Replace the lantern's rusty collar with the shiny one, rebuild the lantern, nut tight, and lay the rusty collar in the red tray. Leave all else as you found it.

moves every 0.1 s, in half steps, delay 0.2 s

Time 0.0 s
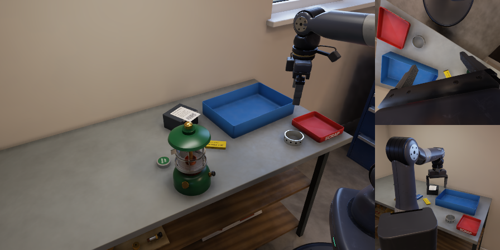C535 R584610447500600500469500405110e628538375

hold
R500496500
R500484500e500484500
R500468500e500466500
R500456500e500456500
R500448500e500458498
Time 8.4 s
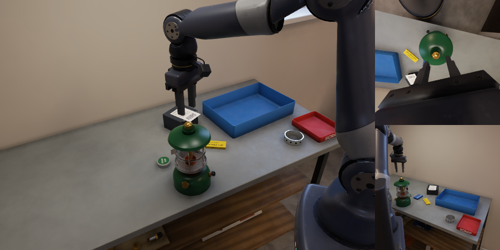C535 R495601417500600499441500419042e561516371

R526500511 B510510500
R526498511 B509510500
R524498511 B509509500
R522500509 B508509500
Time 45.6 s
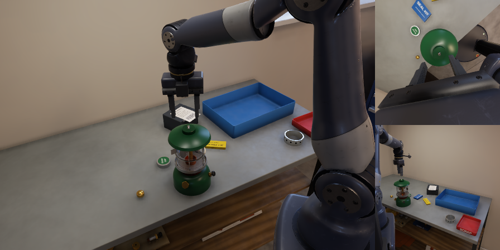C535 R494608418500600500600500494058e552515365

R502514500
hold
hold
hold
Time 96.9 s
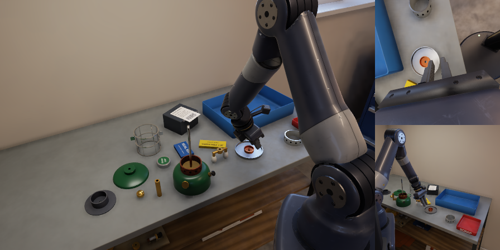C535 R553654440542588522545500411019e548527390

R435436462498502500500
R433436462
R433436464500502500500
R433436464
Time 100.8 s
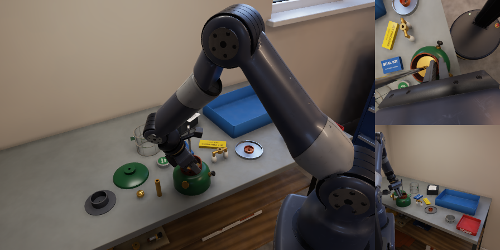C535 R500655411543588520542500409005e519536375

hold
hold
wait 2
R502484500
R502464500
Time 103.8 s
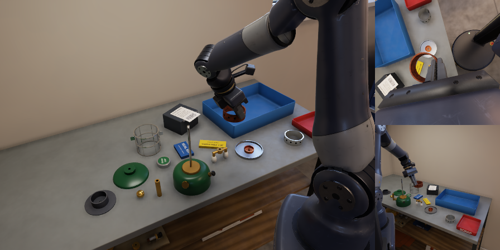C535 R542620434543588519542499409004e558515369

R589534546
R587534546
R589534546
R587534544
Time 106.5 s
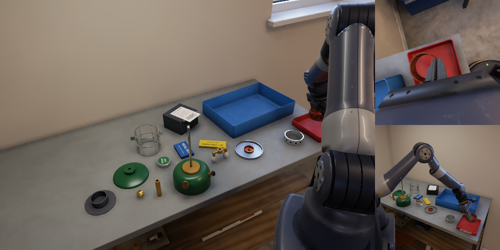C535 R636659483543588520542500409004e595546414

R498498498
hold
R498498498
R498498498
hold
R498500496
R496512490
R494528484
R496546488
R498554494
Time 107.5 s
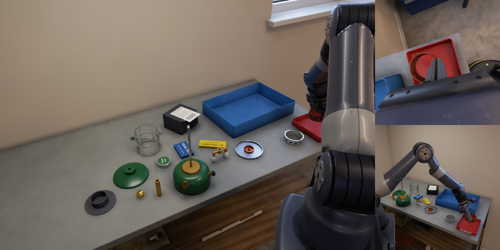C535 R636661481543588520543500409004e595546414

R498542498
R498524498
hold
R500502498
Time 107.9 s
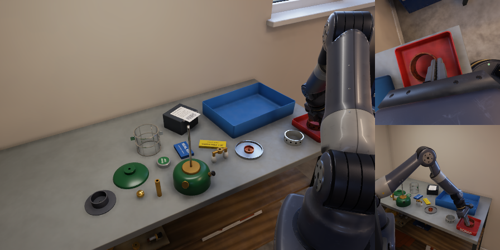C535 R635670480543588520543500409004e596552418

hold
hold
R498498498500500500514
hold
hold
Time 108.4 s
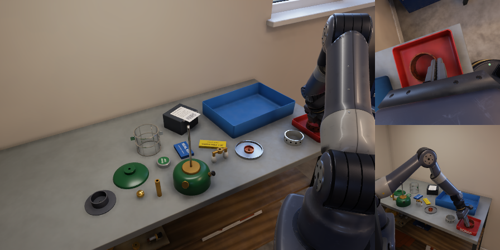C535 R635671480542588520543500409004e596552418

hold
R500496500
R500480498
R500462498
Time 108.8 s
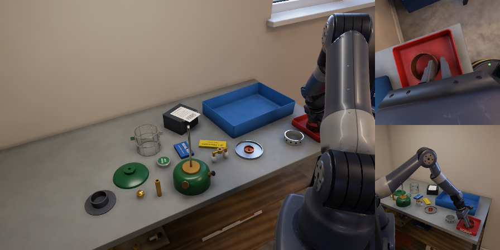C535 R635671480542588520543500409018e596552418

R496446496
R488440492500502500500
R465454479500506498500
R441478465500512500500
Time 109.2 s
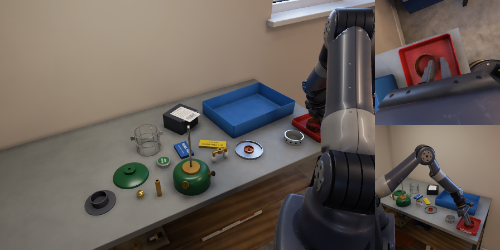C535 R634661480543588519542500409018e594545413

R423500454500514500500
R415516448500516500500
R413524448500516500500
R419526450500516500500
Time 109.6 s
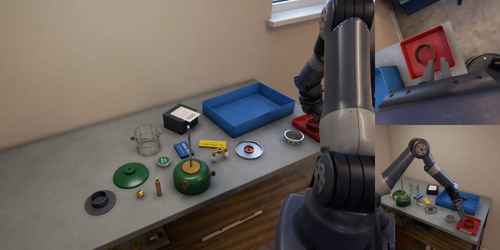C535 R622659472544588516535500406018e585540411

R435520460500512500500
R457514475500508500500
R480506486
R494502494
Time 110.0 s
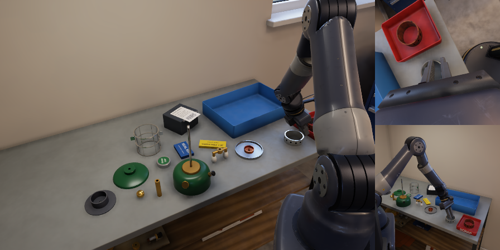C535 R606664463546588512525500403018e577539411

hold
hold
hold
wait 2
R498508496
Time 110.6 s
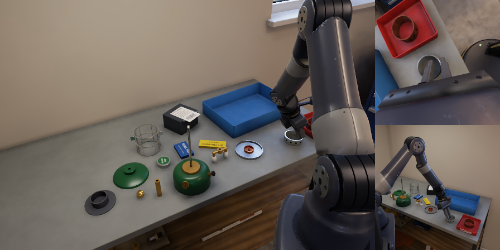C535 R605664462546588511524500403018e577539411

R496518492
R496528492
R498532496
R500524498
R500512498500500500482
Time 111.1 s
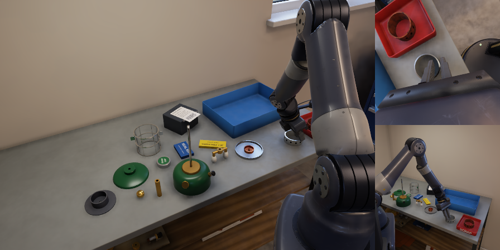C535 R604669460546588511524500403018e576543414

R500504498
R500502500
hold
hold
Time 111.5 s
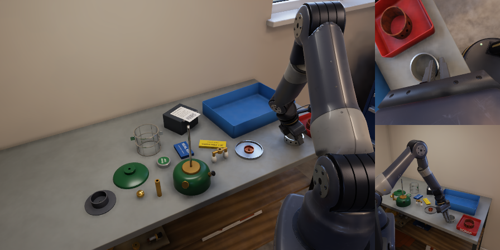C535 R604672460546588511524500403005e576544415

R500500498
hold
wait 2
R500486498
R498468498
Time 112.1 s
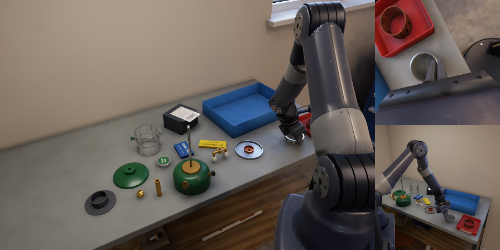C535 R604672460546588511524500403004e576544415

R488442494
R474424487
R455416477500498500500
R439422469500496500500
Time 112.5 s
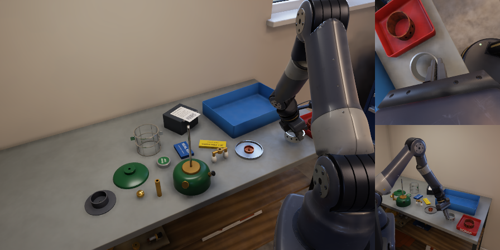C535 R601661459546588511524500403004e575536408

R427432464500496500500
R421440460500496500500
R415446458500496500500
R413452458498496502500
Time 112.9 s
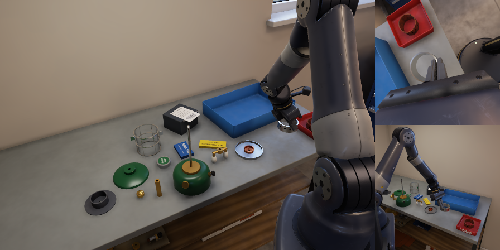C535 R589647453546588513527500404004e567525394

R411454460498496502500
R413456460500496500500
R411456458500496500500
R413456458500496500500
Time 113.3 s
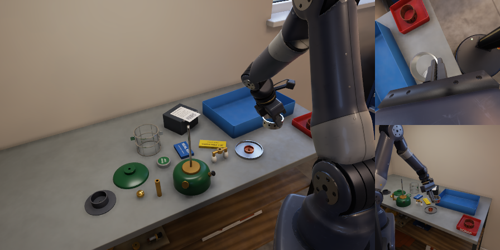C535 R567635443545588514530500405004e561519382

R413456460500496502500
R411454458500494502500
R411454458
R413456460498496500500
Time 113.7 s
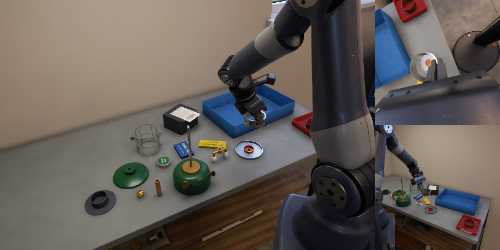C535 R551626435545588516533500406004e557516372

R411456460498496500500
R411456460500496500500
R411454460500496500500
R413454460500494502500
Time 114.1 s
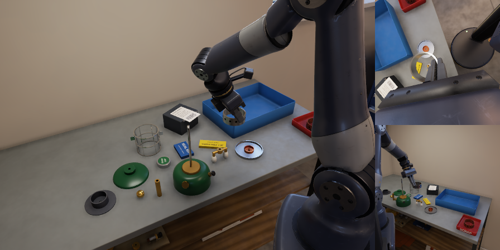C535 R532617426544588517537500407004e553515365

R413458460500494502500
R411462460498496500500
R419480464498496500500
R433500470500496500500
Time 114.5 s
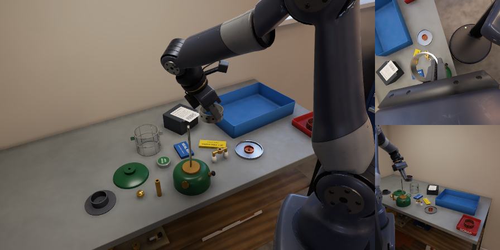C535 R512607417543588519540500409004e548516362

R460518481
R482528492
R498520498
R502506500
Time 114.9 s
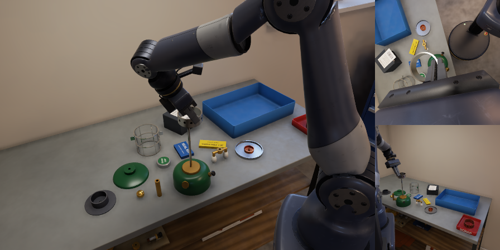C535 R500608411543588520542500409004e541519363

hold
hold
hold
hold
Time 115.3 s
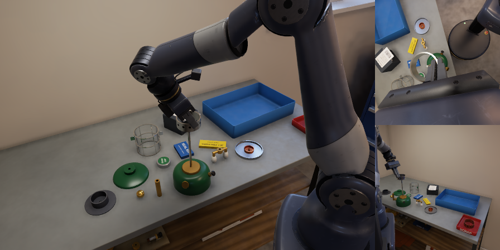C535 R500610411543588520542500409004e541519363

hold
hold
hold
R504500502
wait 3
R500514500
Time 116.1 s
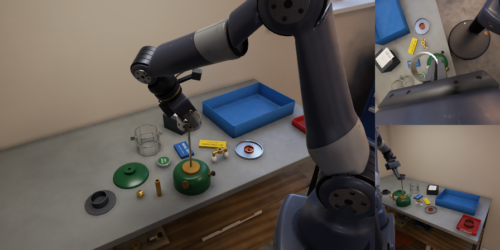C535 R500610411543588520542500409004e541519363

R498532502
R498554502
R500568502
R500576500
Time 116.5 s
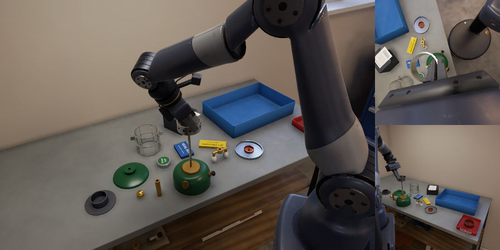C535 R500619411543588520542500409004e538520365

R500580500
R500580500
R500580500
R502578500
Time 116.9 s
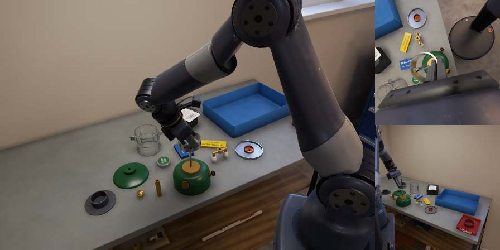C535 R499637411543588520542499409004e530526369

R502574500
R500558500
R500540500
R502518500
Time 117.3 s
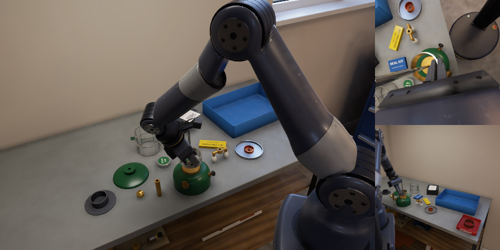C535 R499650411543588520542499409004e522533373

R502504500
hold
hold
hold
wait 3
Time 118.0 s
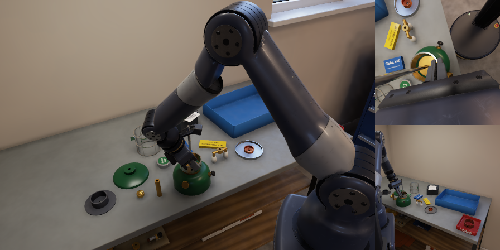C535 R499653411543588520542500409004e521534374

R502498498
R502502496
R502506496
R502510500
R502510500
R502508500
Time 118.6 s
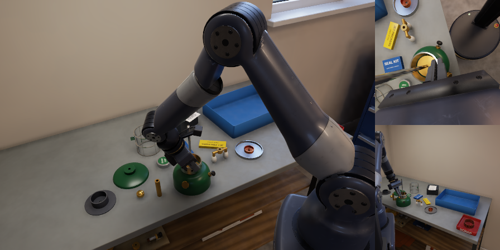C535 R500655411543588520542499409004e520535374

hold
hold
hold
R502498500500500500514
hold
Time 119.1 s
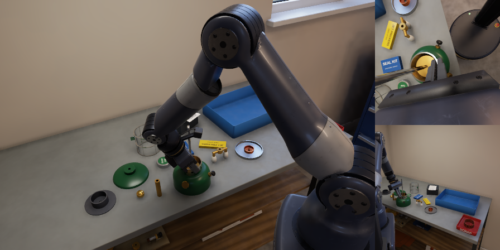C535 R500655411543588520542500409004e520536374

hold
hold
R502490500
R502474500
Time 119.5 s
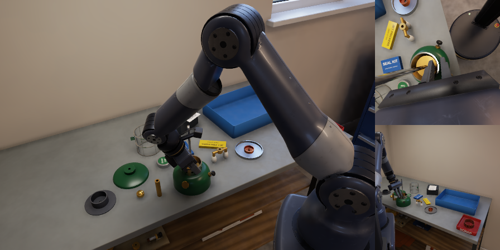C535 R500655411543588520542500409018e520536374

R502448500
R502420500
R502402500
R502394498
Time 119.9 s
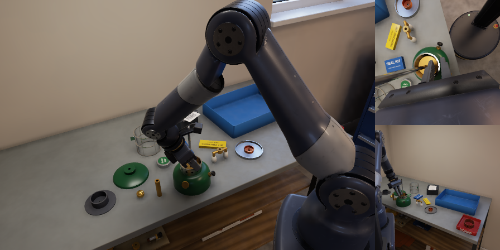C535 R500647411543588520542500409018e525530371

R502394498
R502396500
R506408502500500500500
R510424504
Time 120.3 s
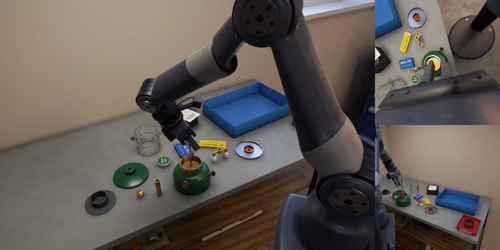C535 R499624411543588520542500409018e536521365

R522454511
R545490523
R563520532500498500500
R573542538
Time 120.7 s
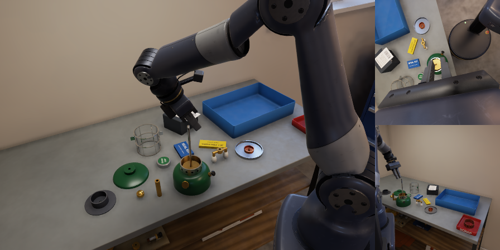C535 R503611413543588520542500409018e543518363

R575554542
R577558542
R577558540500498500500
R577560542
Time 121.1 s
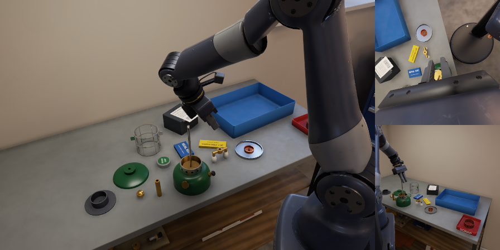C535 R520622422542588520543500410018e547517368

R577560542502498500500
R575558540
R575558540
R573562540500498498500
